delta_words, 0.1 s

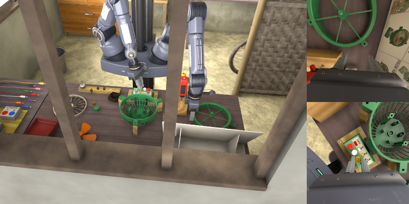R -62 997 1208, 22 97 -14, -53 0 -85, 17. L 216 993 981, 0 100 0, -10 0 -99, 65. Base. Camera 1085, 1 68 73, 100 -1 0

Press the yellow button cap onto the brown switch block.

R down 5 near 1 tipaway 0 close 9 L right 0 B500500500
